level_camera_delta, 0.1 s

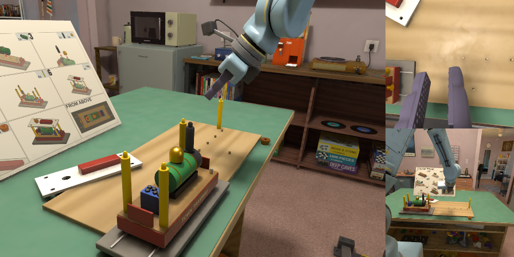R 48 136 580, -59 80 14, 24 0 97, 22. Camera 295, 1 36 93, 100 -4 0

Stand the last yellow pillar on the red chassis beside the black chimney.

R518503549500516498500
